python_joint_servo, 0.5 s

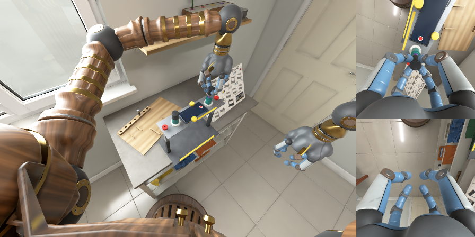R joints 91 84 -89 139 86 -95 47, 426 -410 249, 0 0 -100, 100 2 0, 38, tips 0 -29 179, 28 0 179, 0 29 178, -28 0 179. L joints 20 98 -82 96 99 -97 11, 648 -42 385, 0 0 -100, -41 91 0, 26, tips 0 23 178, 23 0 178, 0 -23 177, -23 0 178. Torso joints 429. Base. Camera 110 12 807, 60 13 -79, 21 -98 0
right.servo_j([1.585, 1.466, -1.558, 2.430, 1.506, -1.656, 0.821])
right.gripper.move(0.038)
right.move_thumb(0.000, -0.029, 0.179)
right.move_index(0.028, 0.000, 0.179)
right.move_middle(0.000, 0.029, 0.178)
right.move_ring(-0.028, 0.000, 0.179)
left.servo_j([0.342, 1.712, -1.438, 1.668, 1.722, -1.685, 0.198])
left.gripper.move(0.026)
left.move_thumb(0.000, 0.023, 0.178)
left.move_index(0.023, 0.000, 0.178)
left.move_middle(0.000, -0.023, 0.177)
left.move_ring(-0.023, 0.000, 0.178)
torso.move(0.429)
base.move(0.000, 0.000, 0.000)

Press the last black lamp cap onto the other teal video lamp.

right.move_index(0.029, 0.000, 0.178)
right.move_middle(0.000, 0.028, 0.178)
right.move_ring(-0.028, 0.000, 0.178)
left.servo_j([0.342, 1.696, -1.448, 1.675, 1.705, -1.676, 0.201])
left.gripper.move(0.011)
left.move_thumb(0.000, 0.008, 0.170)
left.move_index(-0.003, 0.000, 0.162)
left.move_middle(0.000, -0.001, 0.165)
left.move_ring(-0.001, 0.000, 0.165)
